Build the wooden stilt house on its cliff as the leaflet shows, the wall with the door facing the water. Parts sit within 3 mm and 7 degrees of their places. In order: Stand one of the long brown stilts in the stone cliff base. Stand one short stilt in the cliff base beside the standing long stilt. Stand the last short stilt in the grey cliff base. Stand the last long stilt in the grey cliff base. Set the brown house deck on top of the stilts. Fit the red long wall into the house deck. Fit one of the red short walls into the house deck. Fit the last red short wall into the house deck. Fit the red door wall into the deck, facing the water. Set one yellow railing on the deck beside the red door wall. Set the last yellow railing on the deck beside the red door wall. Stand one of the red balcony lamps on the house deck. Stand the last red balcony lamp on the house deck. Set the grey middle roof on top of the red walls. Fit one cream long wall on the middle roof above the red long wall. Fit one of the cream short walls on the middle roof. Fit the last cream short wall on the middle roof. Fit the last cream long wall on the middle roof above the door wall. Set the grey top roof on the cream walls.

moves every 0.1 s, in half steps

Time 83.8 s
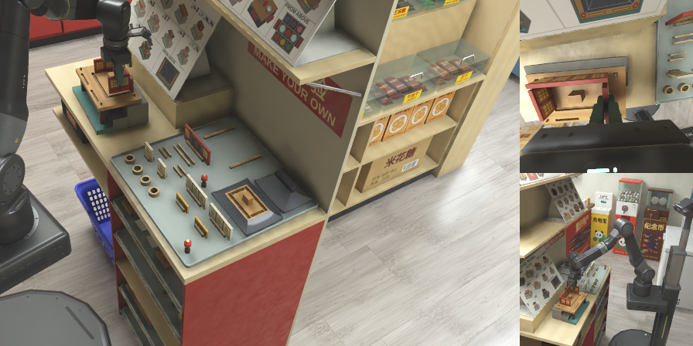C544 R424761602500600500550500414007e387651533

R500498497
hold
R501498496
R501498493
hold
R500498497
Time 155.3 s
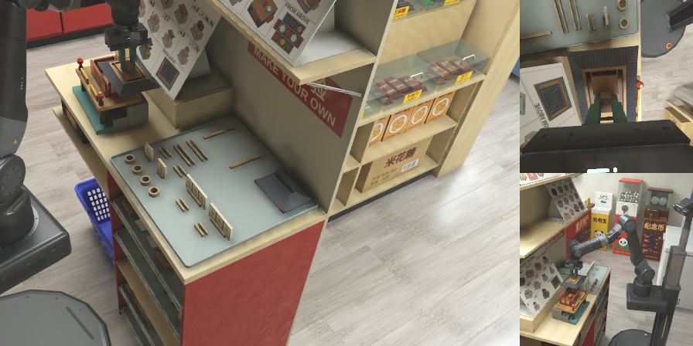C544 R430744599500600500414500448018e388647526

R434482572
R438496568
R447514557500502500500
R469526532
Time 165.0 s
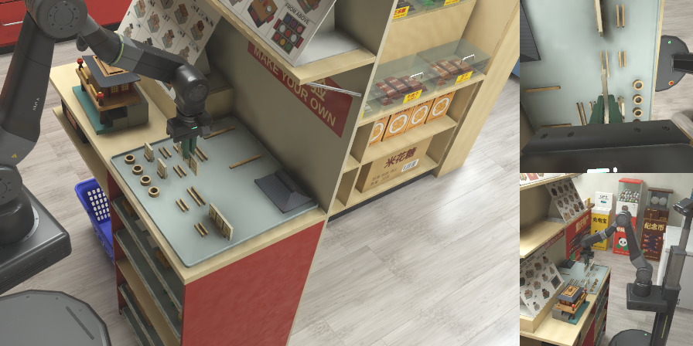C544 R480764533501600500417500444007e413647507

R442468582502502501500
R442470582500502500500
R442468582500502500500
R440468580
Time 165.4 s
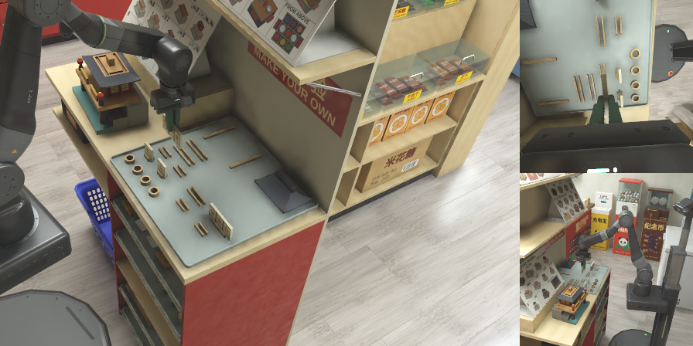C544 R468757552500600499417500445007e403645511

R441468579502502501500
R443468580
R443468580502502501500
R442470582
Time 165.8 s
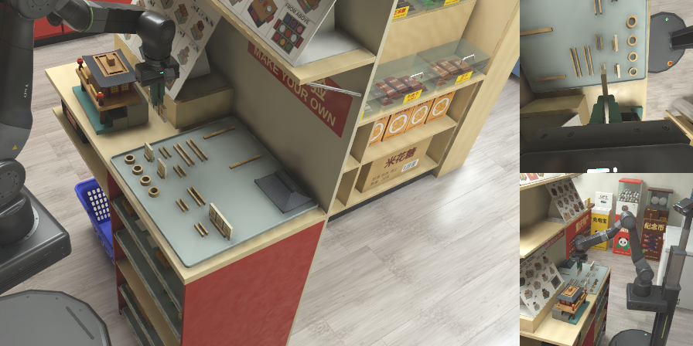C544 R455750570500600500416500446007e397644515

R441470579
R441468579500502500500
R443468580
R443470580502502501500
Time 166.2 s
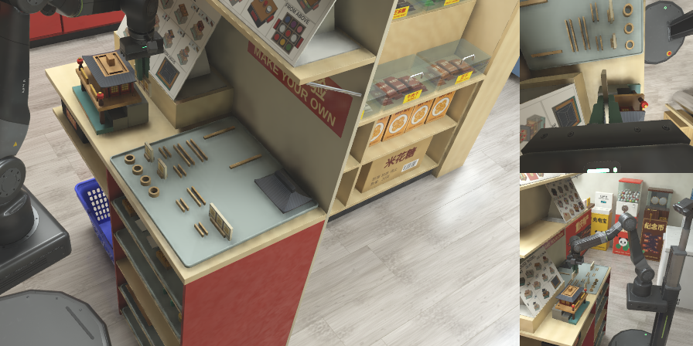C544 R442743588500600499415500447007e392646521

R443470580
R443468580503502500500
R441468579
R444474576500502500500
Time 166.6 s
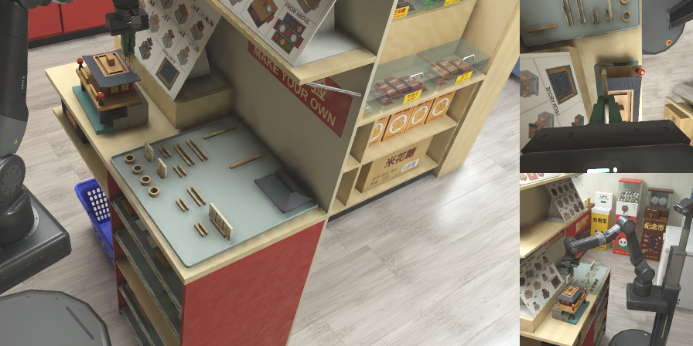C544 R429736607500600500414500448007e388649529

R451502568
R460530555502502501500
R476538530
R492534506
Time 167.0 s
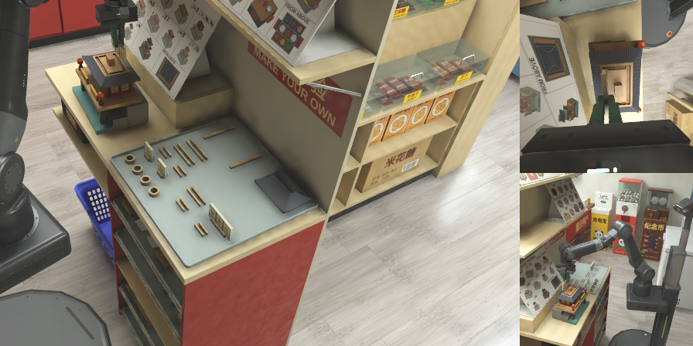C544 R421741619500600500414500449007e386654538

R500520497
hold
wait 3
R501498496
R502498494
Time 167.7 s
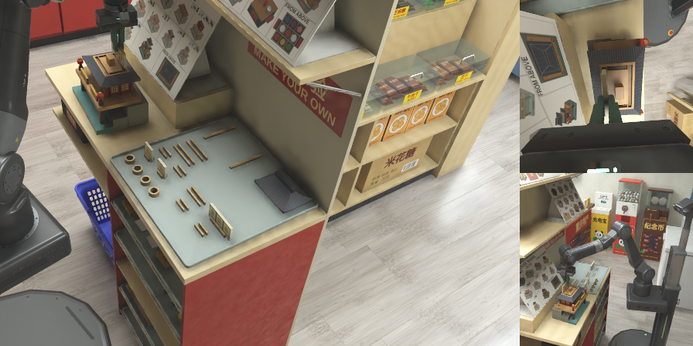C544 R421744619500600500414500449007e386654539

R502496494
hold
hold
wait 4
R501506496500502500500
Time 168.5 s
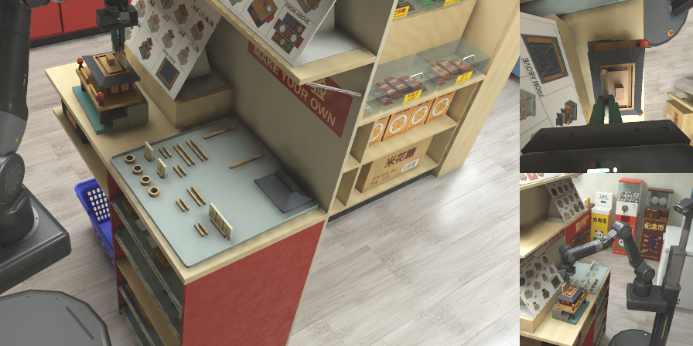C544 R421743619500600500414500449007e386654538

R501514496
R500516497
R500512497
R500510497
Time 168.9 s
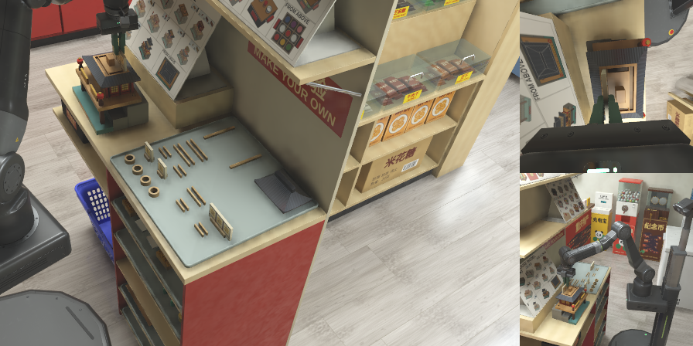C544 R421747619500600500413500450007e386655540

R500510497
R500506497
hold
hold
R500500497500500500510
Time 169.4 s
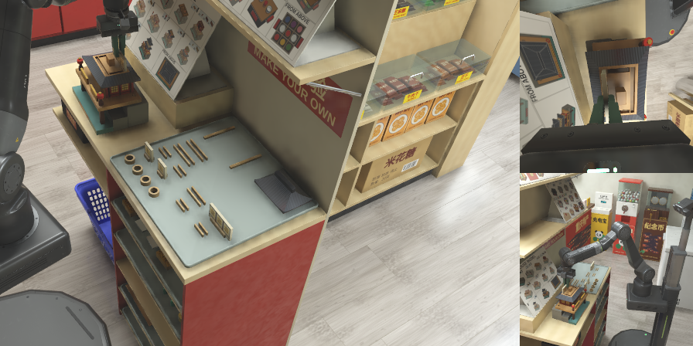C544 R421748619500600500413500450007e386655540

R500500497500500500509
hold
hold
R500490497
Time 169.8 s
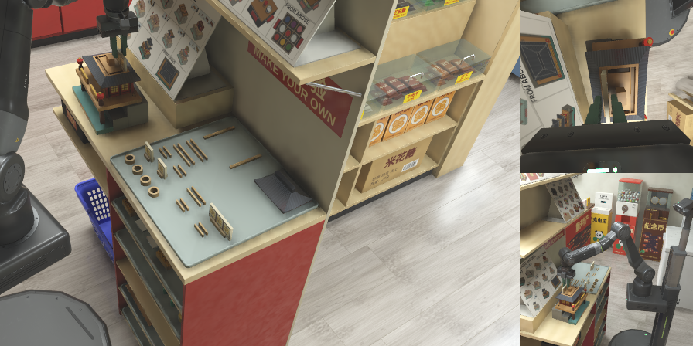C544 R421749619500600500413500450016e386655540

R500474497
R502452491500500500516
R507432480500498500500
R519444461
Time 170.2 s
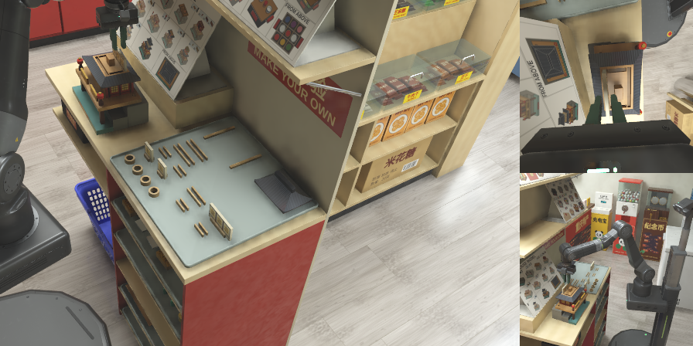C544 R422739617500600500414500449017e386652536

R531484434500498500500
R540522418500496500500
R540540415
R537548418500498500500
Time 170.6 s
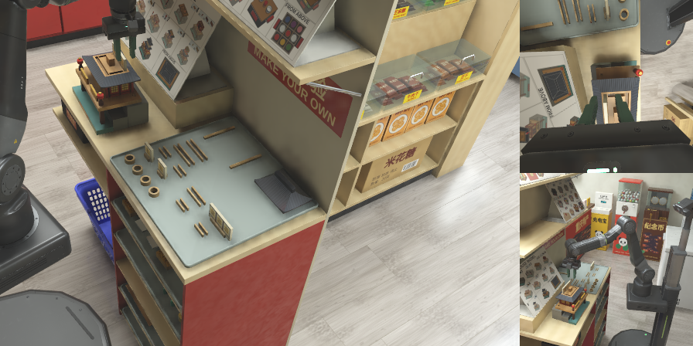C544 R430741601500600500415500448032e388647527

R537550418
R539550420500498500500
R539548420500496500500
R537548418
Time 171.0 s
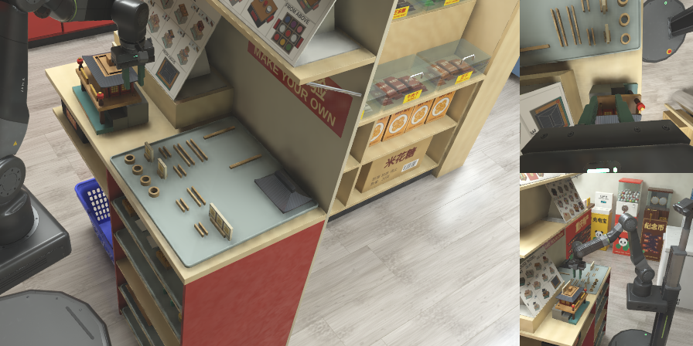C544 R438753584499600500416500446032e391645521

R537550418498498499500
R539550420
R537550421500498500500
R536550425500498500500
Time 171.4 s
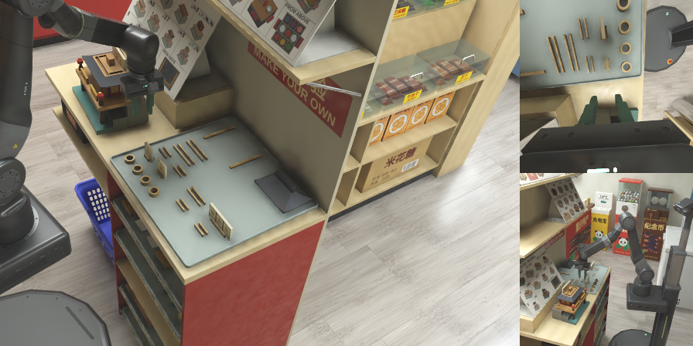C544 R447764566499600500417500445032e397645517

R532554433498498499500
R521550452498498499500
R508542478
R501528493
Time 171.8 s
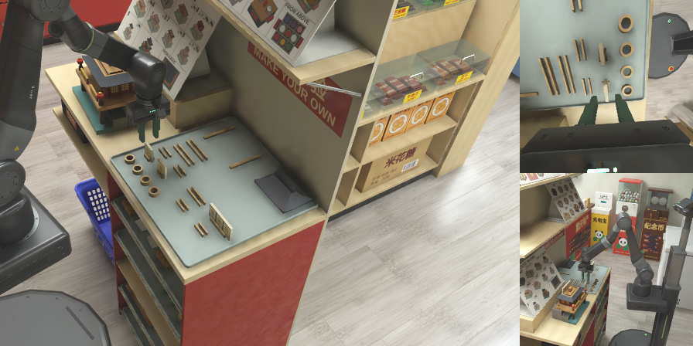C544 R452775556500600500417499444032e403648519

hold
R498500499
hold
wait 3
R497500500
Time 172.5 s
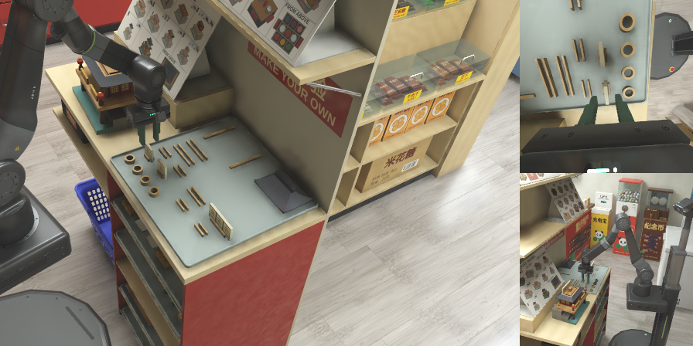C544 R452777556500600500417500444032e404648520

hold
hold
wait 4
R498516499500498500500
R497534497
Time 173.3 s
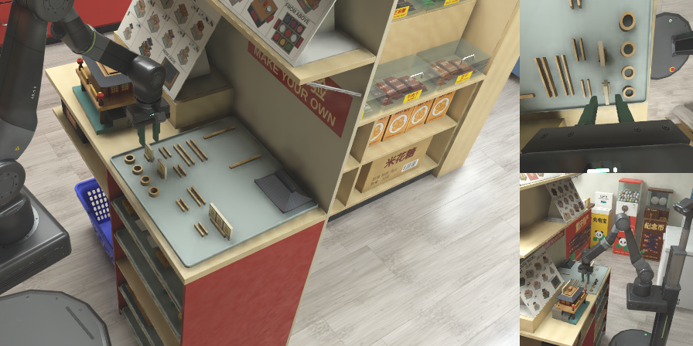C544 R452779556500600500418500443032e404649521

R498540499
R498536499503500500500
R498522499
hold
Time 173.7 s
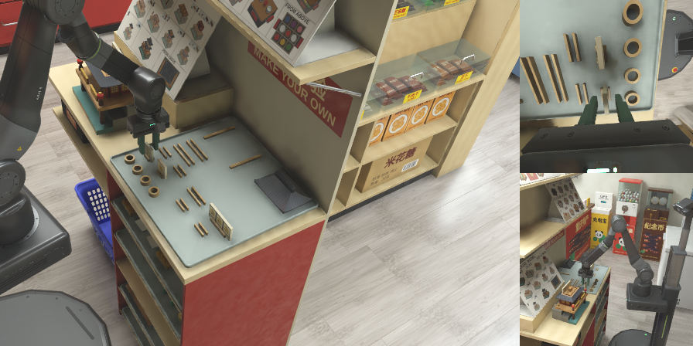C544 R452786556500600500418500443032e408652525

hold
R500498497500500500468
hold
R498498499
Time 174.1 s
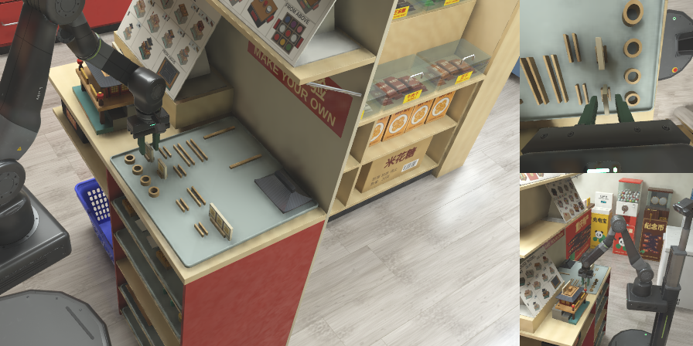C544 R452786556500600500418500443032e408652525

hold
hold
hold
hold
hold
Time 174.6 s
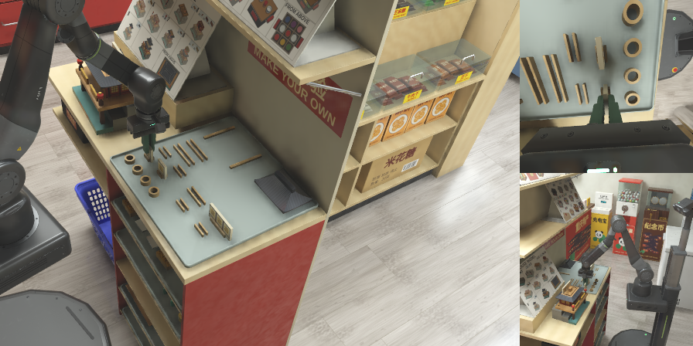C544 R452786556500600500418500443007e408652525

R498482499500498500500
R498460499500494500500
R498432499500486500500
R500410500500476500500
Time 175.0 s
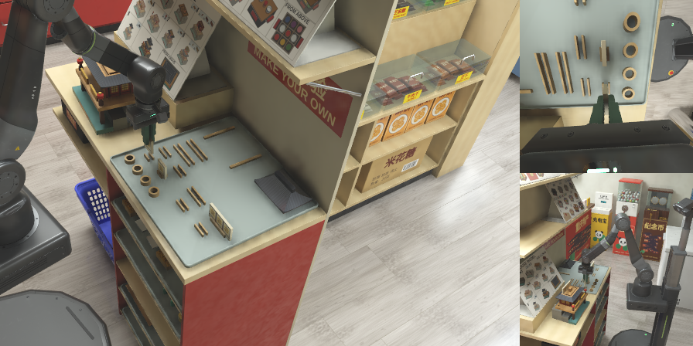C544 R452775556500600500423500437007e404648520

R498398499500470500500
R497396500500466500500
R489400512500464500500
R482408527500464500500
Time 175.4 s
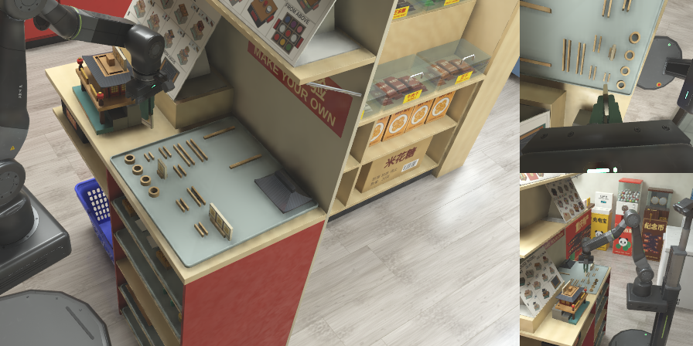C544 R450753558500600501442501419007e394642509

R469426547498464499500
R458442567500464500500
R451458580500466500500
R447468584500468500500
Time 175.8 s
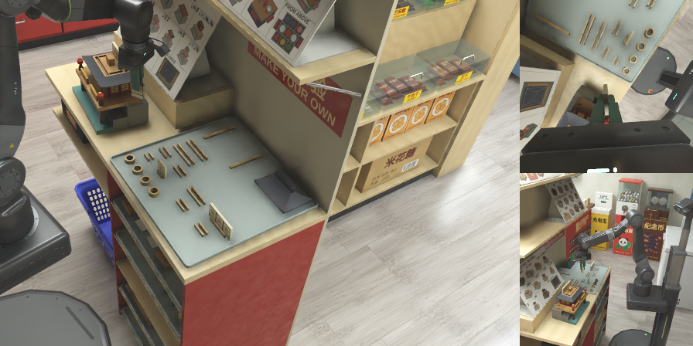C544 R441741574500600500466500406007e388641509

R445474587500468500500
R445472587502466501500
R446472586502466501500
R446472586502468501500
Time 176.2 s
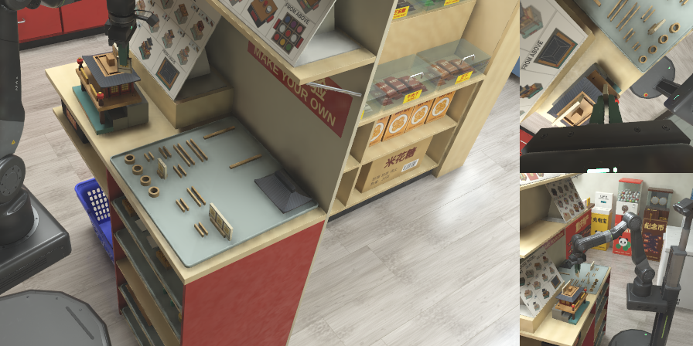C544 R429735593500600500491500400007e386643517

R445472584500468500500
R445472584500468500500
R446472586502468501500
R447478584502466501500
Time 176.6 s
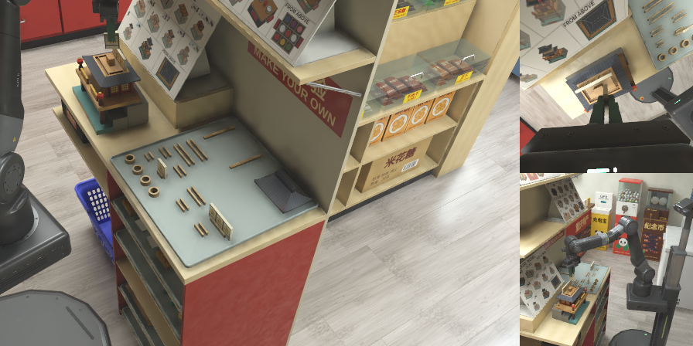C544 R417729613500600500516500401007e383647528

R452496573502464501500
R461518559502464501500
R476546540501466498500
R484566521501470498500
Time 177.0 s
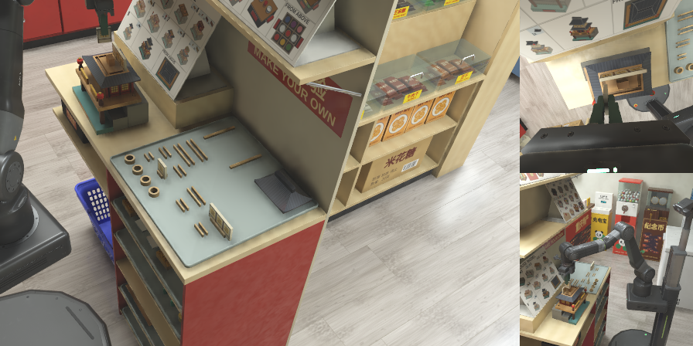C544 R409736625501600500542500409007e381654539

R493560508502478501500
R498542499502488501500
R501520496500494500500
hold
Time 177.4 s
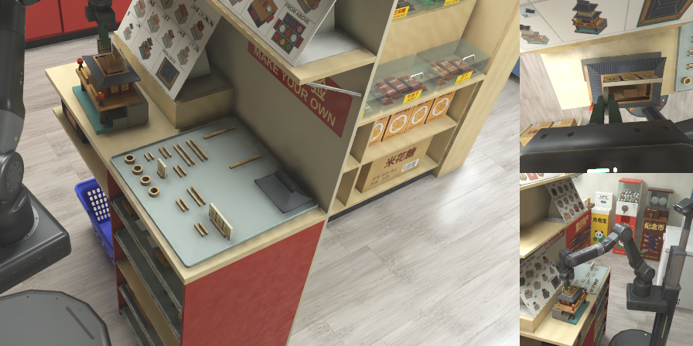C544 R409744626500600500550500413007e381656542

hold
hold
hold
R501498496
hold
R501498496
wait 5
R500506497
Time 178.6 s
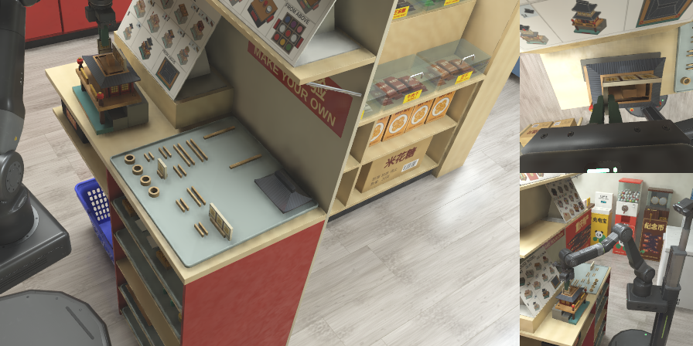C544 R409744626500600500550500413007e381656542

R500512497
R500514497
R500510497
R501510496
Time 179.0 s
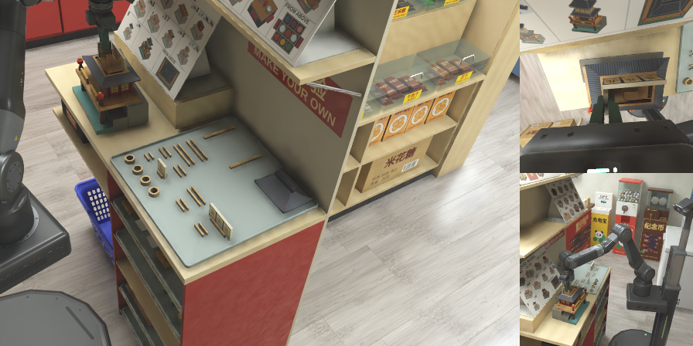C544 R409747626500600500550500413007e381656543

R501512496
R500508497
hold
hold
hold
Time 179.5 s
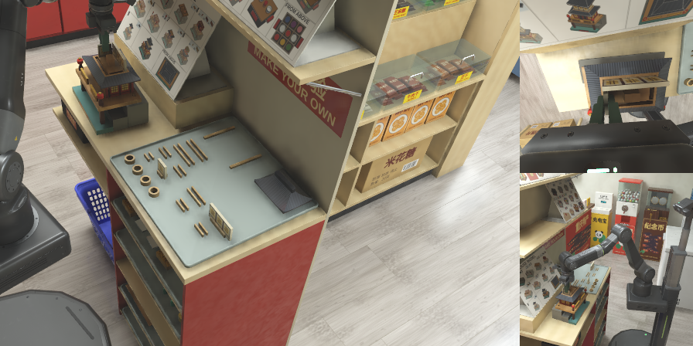C544 R409749626500600500550500413007e381657544

R500500497501500498510
R500500497501500498509
hold
hold
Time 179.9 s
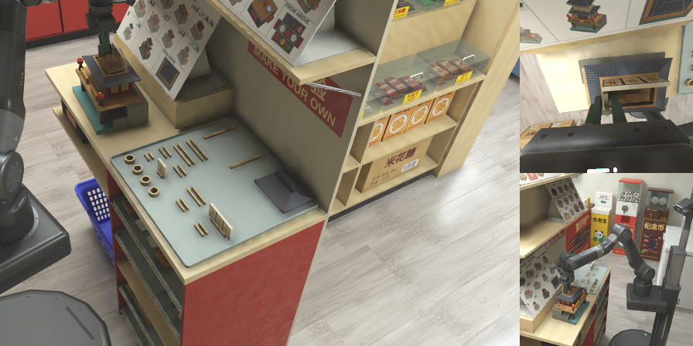C544 R409749626500600500550500413016e381657544

R500494497
R500480497
R501460496502502501516
R502436494502514501500
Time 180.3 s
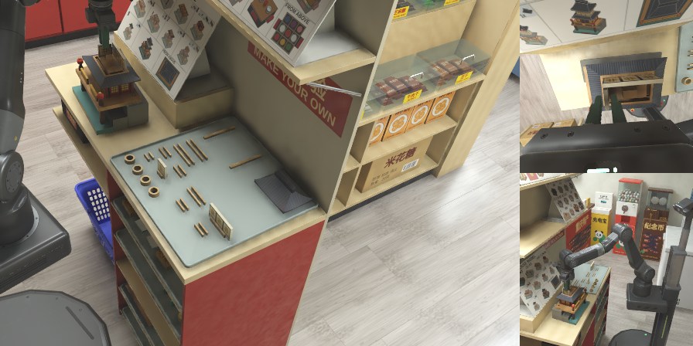C544 R409743626500600501548501412016e381656542

R505422488500526500500
R514432475500532500500
R524454460500536500500
R537488439500536500500
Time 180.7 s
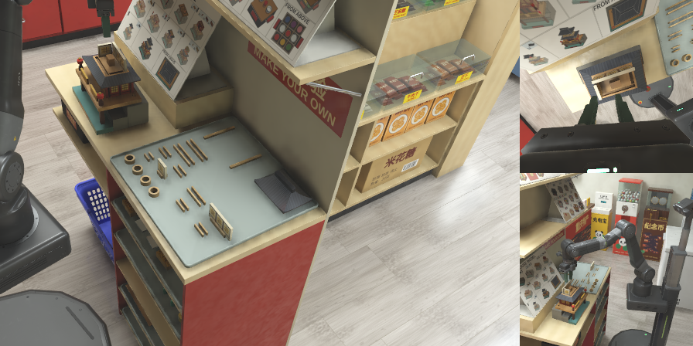C544 R413731619500600501524501403032e381651535

R545516425500536500500
R550532419500536500500
R551538417500534500500
R551540414500534500500
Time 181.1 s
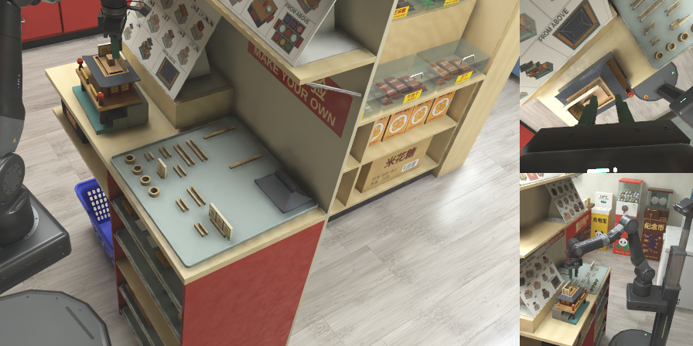C544 R424739602500600501498501400032e385646525

R552542413500534500500
R551542414500534500500
R553542416500534500500
R553540416498532499500
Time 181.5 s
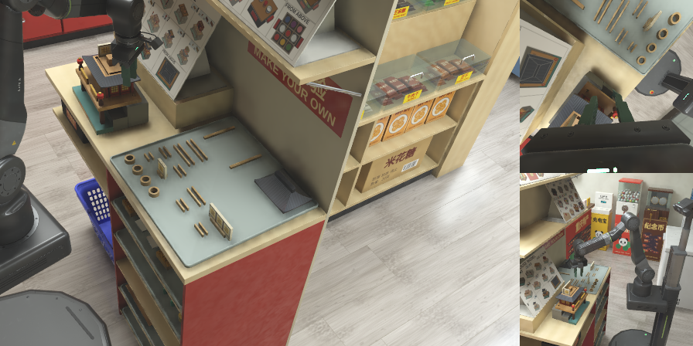C544 R436748583500600501471501404032e389644518

R551542414498532499500
R550542416500534500500
R551540417500534500500
R553540416498534499500
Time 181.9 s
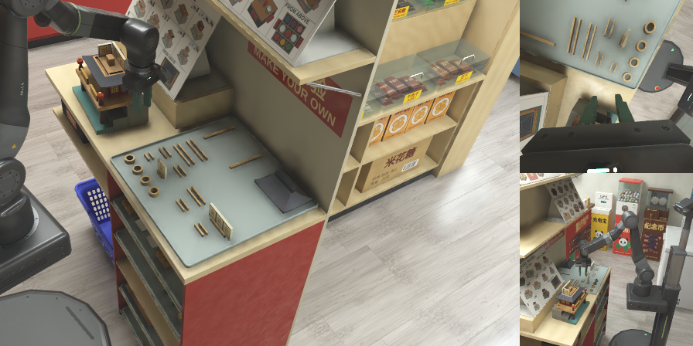C544 R448758565500600500448500415032e394643514

R551542414498534499500
R550542416500534500500
R550542419500534500500
R548544425498532499500
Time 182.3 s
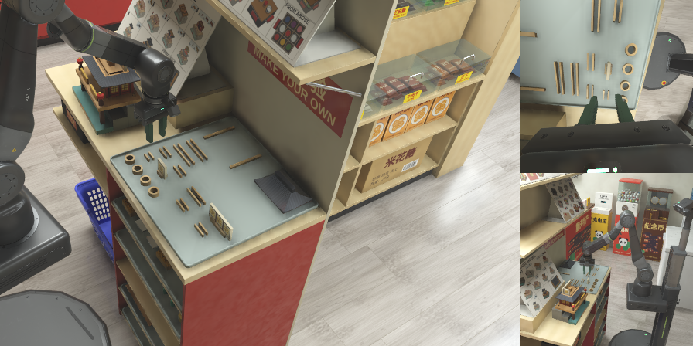C544 R459768546500600500427500432032e401644511

R538546435498530499500
R523544462500522500500
R508538485500512500500
R500522497
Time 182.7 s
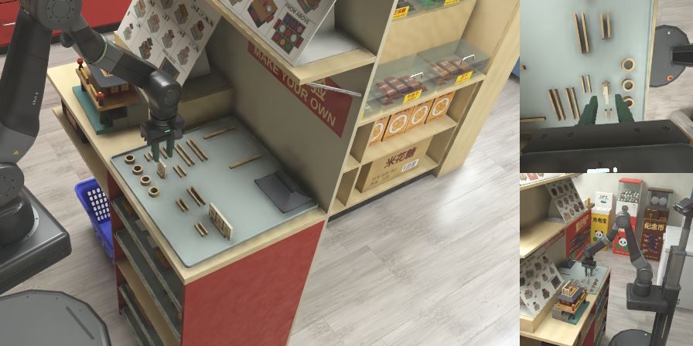C544 R464777539499600500418500443032e409648513

hold
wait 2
R498498499
hold
R497498500
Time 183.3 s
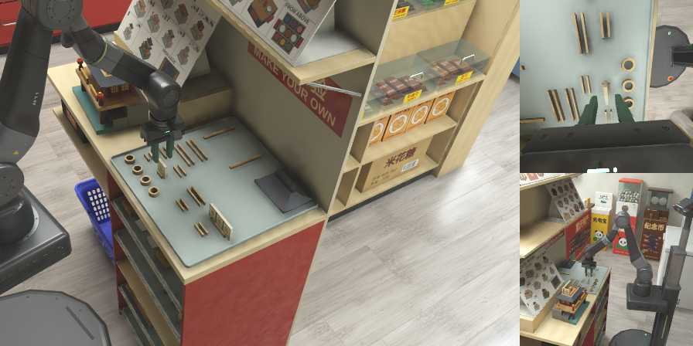C544 R464777539500600500418500442032e410648513

hold
hold
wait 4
R497516500
R497534500
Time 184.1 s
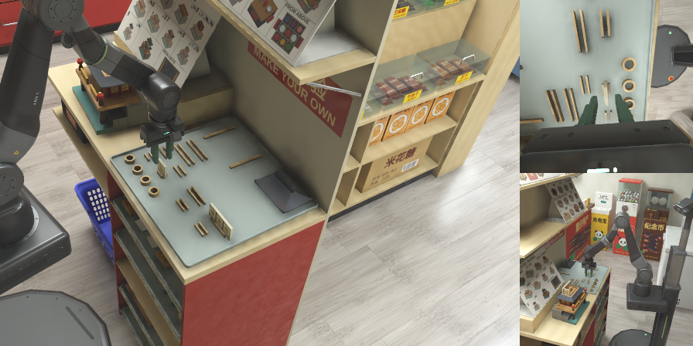C544 R463780540500600500418500442032e410648514

R497542500
R498538499
R498522499
hold
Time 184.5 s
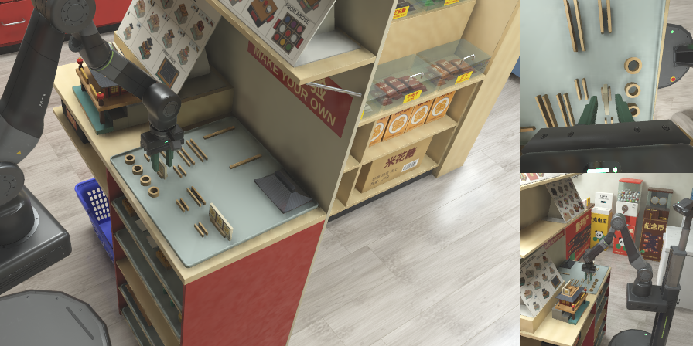C544 R463786540500600500418500442032e415652518

hold
R498498499500502500468
hold
hold
